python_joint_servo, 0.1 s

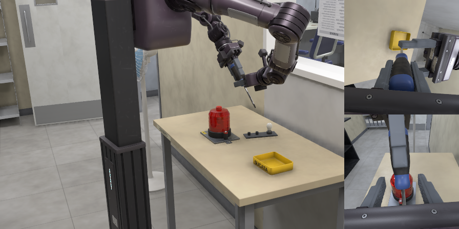R joints 59 59 -101 104 -12 32 -137, 400 -46 1050, 0 94 -35, 100 0 0, 55. L joints 85 44 -111 114 -30 4 -24, 401 -17 1075, 0 -67 -74, 0 -74 67, 29. Torso joints 919. Base. Camera -651 -1378 1476, 45 84 -31, 87 -49 -5
right.servo_j([1.038, 1.037, -1.768, 1.819, -0.205, 0.554, -2.394])
right.gripper.move(0.055)
left.servo_j([1.488, 0.768, -1.938, 1.997, -0.529, 0.068, -0.426])
left.gripper.move(0.029)
torso.move(0.919)
base.move(0.000, 0.000, 0.000)

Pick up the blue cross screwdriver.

right.servo_j([1.043, 1.052, -1.767, 1.824, -0.211, 0.564, -2.395])
left.servo_j([1.488, 0.769, -1.937, 1.998, -0.529, 0.068, -0.426])
left.gripper.move(0.000)
